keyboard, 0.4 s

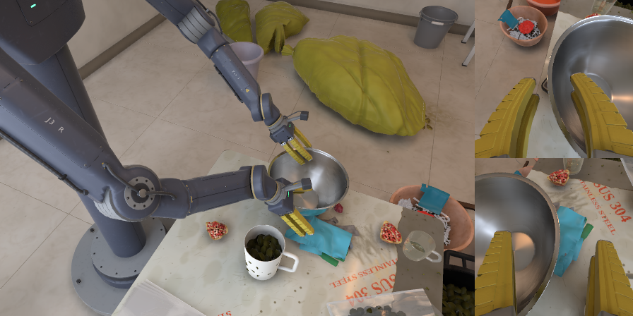R 213 831 549, 72 69 8, -8 19 -98, 110. L 242 831 785, 68 69 -25, -15 -20 -97, 51. Camera 979, 0 73 68, 100 0 0

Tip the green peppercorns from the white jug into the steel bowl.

R> a1 r2 L> a1 r2 x1
